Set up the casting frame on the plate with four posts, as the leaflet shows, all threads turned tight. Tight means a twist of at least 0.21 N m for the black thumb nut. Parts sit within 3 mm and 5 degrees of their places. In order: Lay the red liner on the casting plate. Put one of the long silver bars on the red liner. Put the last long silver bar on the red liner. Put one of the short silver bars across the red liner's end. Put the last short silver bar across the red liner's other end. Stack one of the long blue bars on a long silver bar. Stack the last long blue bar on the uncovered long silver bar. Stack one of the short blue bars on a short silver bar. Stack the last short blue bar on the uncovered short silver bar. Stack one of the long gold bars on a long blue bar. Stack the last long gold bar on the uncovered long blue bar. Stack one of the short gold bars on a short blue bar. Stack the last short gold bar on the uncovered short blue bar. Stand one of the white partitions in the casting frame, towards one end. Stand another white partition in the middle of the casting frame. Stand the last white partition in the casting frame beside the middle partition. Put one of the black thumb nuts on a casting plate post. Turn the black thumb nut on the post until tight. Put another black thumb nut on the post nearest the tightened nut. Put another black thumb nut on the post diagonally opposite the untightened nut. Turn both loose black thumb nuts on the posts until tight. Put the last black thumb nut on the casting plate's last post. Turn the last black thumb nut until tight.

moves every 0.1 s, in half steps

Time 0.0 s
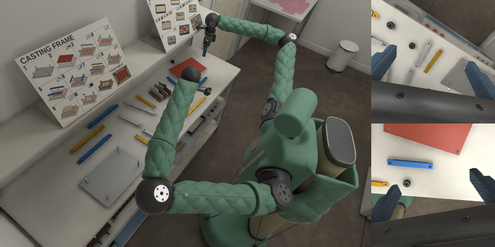C551 R563750609500600500527500596110e688710596 L525727449500600500473500404110e499692327

R503496496 L503498496
R503498496
hold
Re491498505 L500498498e494500509
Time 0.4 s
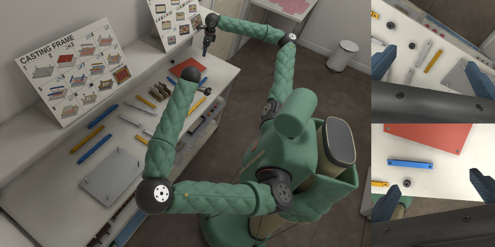C551 R562751609500600500527500596110e688711597 L525727449500600500473500404110e499692327

Re493494505 Le492496509
Re493492505 Le492494509
R505498497e493492505 L503500496e493496507
Re493490505 Le493494507
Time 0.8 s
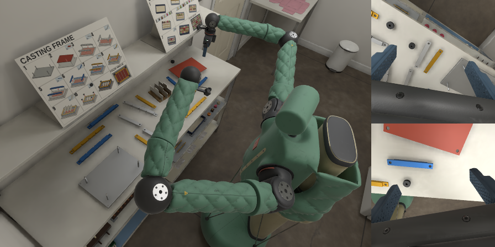C551 R563751608500600500527500596110e688708597 L525727449500600500473500404110e498690327

Re491488507 Le490492508
Re491486507 Le490488508
R502498498e491484507 Le490486508
Re491484507 Le488486508
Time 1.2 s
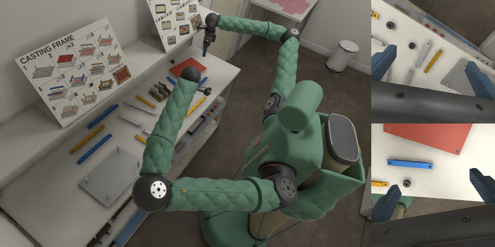C551 R563751609500600500527500596110e689703597 L525727449500600500474500404110e497686326

Re491482507 Le488486508
Re491480507 Le488484508
Re491480507 Le488484508
Re490480508 Le490482508
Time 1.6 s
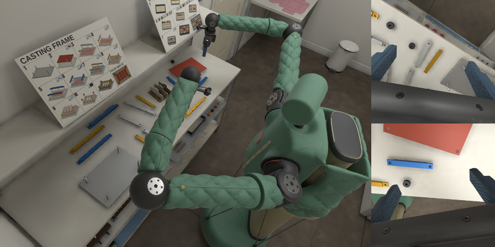C551 R563751609500600500527500596110e689695597 L525727449500600500473500404110e495682326

Re490484508 Le490484508
Re488486508 Le490486508
Re488488508 Le490486508
Re488490508 Le490488508
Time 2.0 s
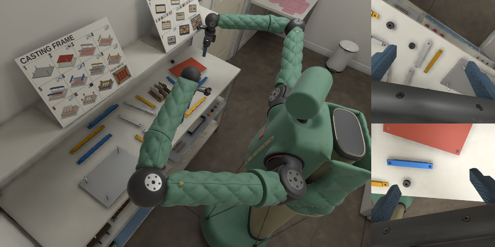C551 R563751609500600500527500596110e689687597 L525727449500600500474500404110e494677326

Re488490510 Le490488508
Re488490510 Le490486508
Re488490510 Le490484508
Re488490510 Le490484510
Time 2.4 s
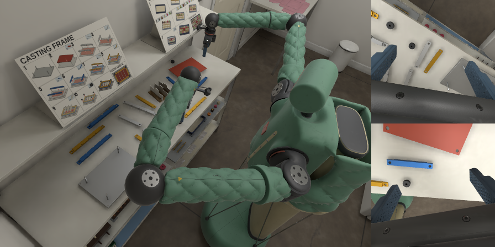C551 R563751609500600500527500596110e689680598 L525727449500600500474500404110e493673327

Re488490510 Le490484510
Re486490510 Le492482511
Re486494510 Le492484509
R505496497e488500510 Le492488509
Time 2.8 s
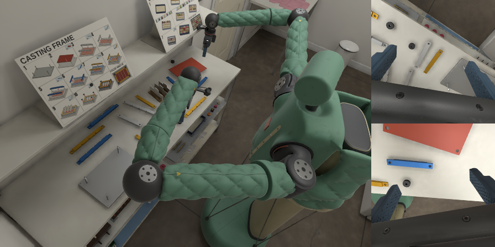C551 R563751609500600500527500596110e688673599 L525728449500600500473500404110e491669327

Re488504508 Le494490509
Re488508508 Le494492509
R502494498e488512508 Le494496509
Re488512508 L502494498e494494509
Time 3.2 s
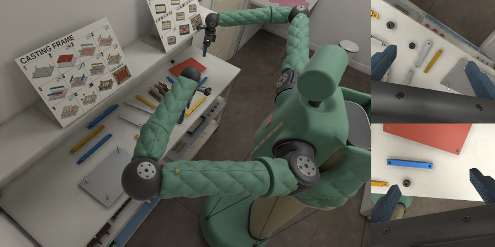C551 R563751609500600500527500596110e687669599 L525727449500600500474500404110e491666327

L503496496e495500507
Le497498508
hold
hold
R503494496
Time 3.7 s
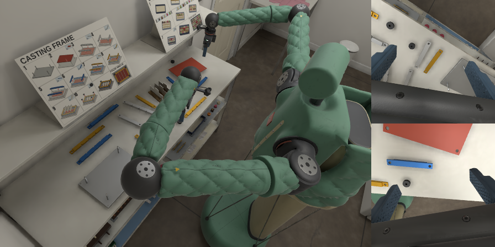C551 R563751609500600500527500596110e687667599 L525727449500600500474500404110e491665327

hold
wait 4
Re490524508 Le496504510
R503498496e490520508 Le494502509
Re488516508 Le494498509
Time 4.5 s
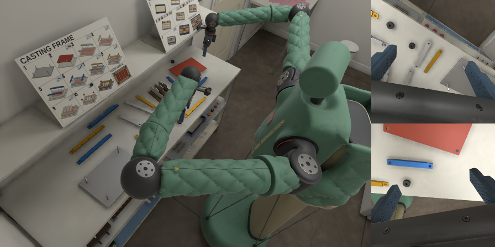C551 R563750609500600500527500596110e687666599 L525727449500600500474500404110e490664327

Re488516508 L503500496e496496510
Re488514508 Le494494509
Re488512508 Le494494511
Re488510508 L502498498e494492511
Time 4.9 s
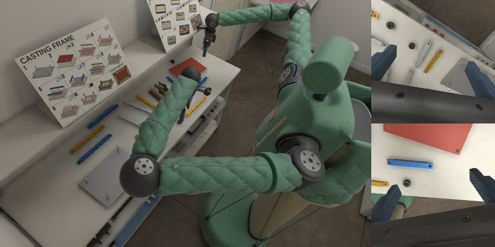C551 R563751608500600500527500596110e686663600 L525727449500600500473500404110e490662328

Re488512508 Le494490511
Re488510508 Le494488511
Re488510508 Le494490511
Re488512508 L503500496e494490511
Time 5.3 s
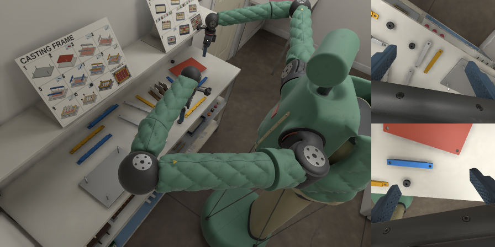C551 R563751608500600500527500596110e685659601 L525727449500600500473500404110e489659328

Re488510508 Le494488511
R502496498e486508508 Le494486511
Re486510508 Le494486509
Re489512506 Le494484511
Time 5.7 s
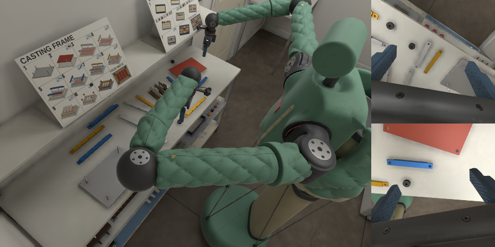C551 R563751609500600500527500596110e683655602 L525728449500600500474500404110e488655329

Re489512506 Le496486511
Re491512507 Le496488511
Re489516504 Le496488511
Re489514504 Le496484511
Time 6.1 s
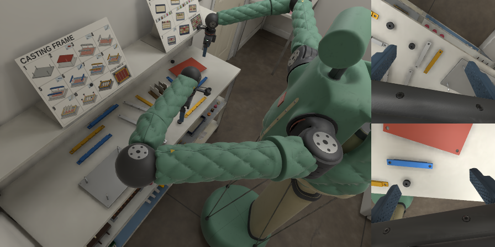C551 R563751609500600500527500596110e682651602 L525727449500600500474500404110e488651330

Re489514504 Le496486511
Re489514502 Le498486512
Re491516503 Le498484512
Re492518501 Le498486512
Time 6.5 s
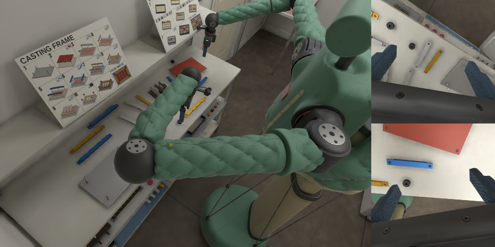C551 R563751609500600500527500596110e681648603 L525728449500600500473500404110e487647331

Re490518500 L501496496e498488512
R505496497e492518501 Le500490510
R503494496e492520499 Le498494512
Re494522499
